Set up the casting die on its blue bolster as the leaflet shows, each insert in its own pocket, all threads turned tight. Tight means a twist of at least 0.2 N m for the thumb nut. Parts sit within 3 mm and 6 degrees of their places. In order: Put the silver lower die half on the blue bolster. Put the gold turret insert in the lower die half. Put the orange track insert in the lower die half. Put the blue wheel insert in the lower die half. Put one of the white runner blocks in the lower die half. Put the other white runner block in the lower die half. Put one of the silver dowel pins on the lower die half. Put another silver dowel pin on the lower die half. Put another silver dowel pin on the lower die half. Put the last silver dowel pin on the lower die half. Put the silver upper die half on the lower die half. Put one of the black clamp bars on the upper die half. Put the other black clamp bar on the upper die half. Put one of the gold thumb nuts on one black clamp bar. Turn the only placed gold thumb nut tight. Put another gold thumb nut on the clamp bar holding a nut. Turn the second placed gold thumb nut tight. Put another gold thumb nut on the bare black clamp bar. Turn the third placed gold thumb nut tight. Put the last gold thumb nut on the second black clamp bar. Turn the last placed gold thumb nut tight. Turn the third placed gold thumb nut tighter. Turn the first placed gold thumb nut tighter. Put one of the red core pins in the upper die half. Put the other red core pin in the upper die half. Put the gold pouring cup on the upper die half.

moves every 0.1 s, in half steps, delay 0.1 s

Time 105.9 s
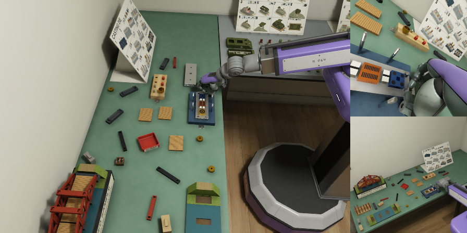C549 R541733498503600500413502549000t518537604i519558603m507534578r492530571l483531563e589674484

Rt500499500i500501500r500500501
Rr500500501
Rt500498500i500501500r500500499
Ri500501500r500500499
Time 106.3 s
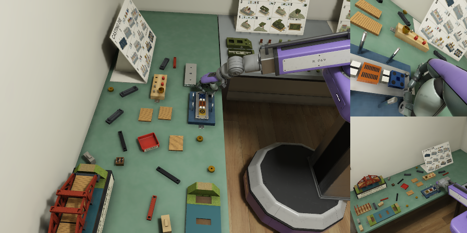C549 R541733498503600500413502549000t518536604i519559604m507534578r492530572l483531564e589674484

Rt500496500i500503500
Rt500494500i499507501m500501503r500500502l500500502
Rm500501505r500501503l500500504
Rm500502506l500500504
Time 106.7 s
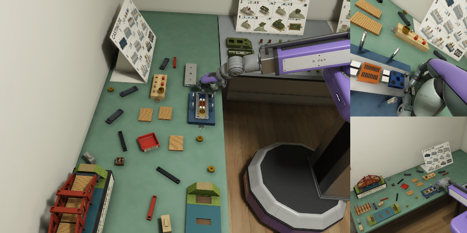C549 R541733498503600500413502549003t518531604i519564604m507534580r492530573l483531564e589674484

R500496500m500502505r499501503l500500504
R498480501r499501503l500501502
R490466503500498500500i499500500m500501502l500501502
R462464509500494500500l500501502
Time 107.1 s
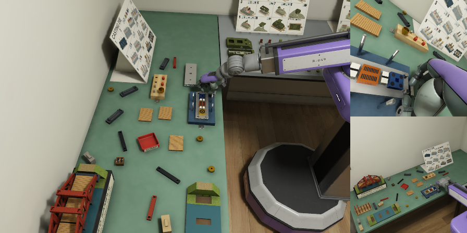C549 R541732498503600500413502549007t518529604i518566605m507536585r491531576l482531568e589673484

R429474515500488500500l500501502
R398484521498484501500
R382490525500480503500
R371492528500480503500
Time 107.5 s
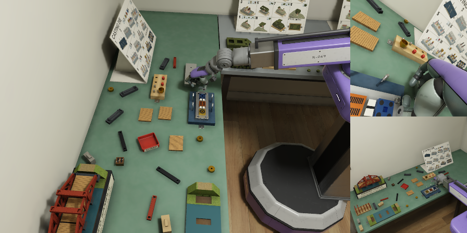C549 R526726501503600500409503541007t518529604i518566605m507536586r491532578l482532570e578669488

R367496529500478503500
R366500527501478504500
R370502526501480504500
R382506525501482504500
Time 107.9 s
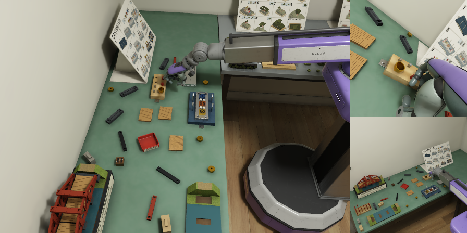C549 R500726506502600500404502527007t518529604i518566605m507536586r491532578l482532570e554669496

R398508523500484503500
R423514517500488503500
R447518512500492503500
R475514506
